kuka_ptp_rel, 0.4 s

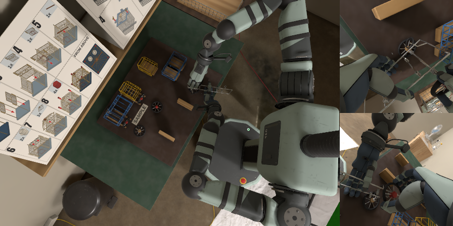R joints 146 69 27 122 38 -25 -102, 392 -247 143, -5 1 -100, 36 93 -1, 50, tips 13 5 104, 17 66 105, 4 70 105, -11 66 103. L joints 84 -2 67 104 17 26 95, 340 -250 77, 15 -99 -3, -1 -3 100, 60, tips 13 -1 104, 18 -77 105, 3 -69 106, -10 -73 103. Torso joints 739. Base. Camera 464 90 1099, 3 -18 -98, -99 -16 0

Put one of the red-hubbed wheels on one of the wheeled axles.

R: PTP_REL {A1 1.04, A2 0.02, A3 0.21, A4 0.14, A5 0.68, A6 -0.63, A7 0.52}
R: GRIP(35.2)
L: GRIP(44.9)
